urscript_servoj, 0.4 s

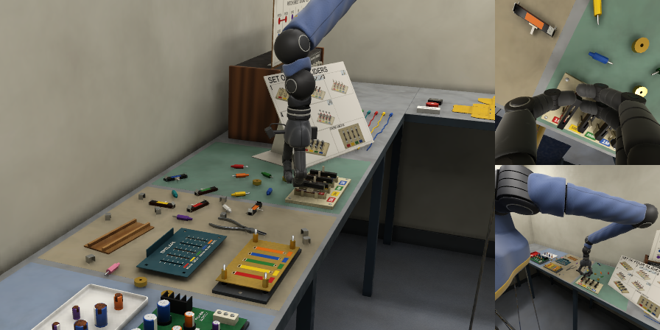R joints 67 77 -102 117 -60 -20 -139, 486 -505 893, 0 1 -100, -8 -100 -1, 2, tips 0 -14 159, 15 7 158, -15 14 161. Torso joints 925. Base. Camera 902 998 1465, -18 -93 -32, -98 18 2
servoj([1.1761, 1.3355, -1.7876, 2.0429, -1.0519, -0.3450, -2.4344])
rq_move(252)
set_thumb([0.000, -0.014, 0.159])
set_index([0.015, 0.007, 0.158])
set_middle([-0.015, 0.014, 0.161])
set_torso([0.925])
set_base([0.000, 0.000, 0.0000])

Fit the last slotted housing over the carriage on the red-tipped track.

servoj([1.1606, 1.3301, -1.7917, 2.0299, -1.0311, -0.3511, -2.4465])
rq_move(254)
set_thumb([0.000, -0.011, 0.157])
set_index([0.015, 0.007, 0.159])
set_middle([-0.015, 0.009, 0.158])
set_base([0.000, 0.000, 0.0002])
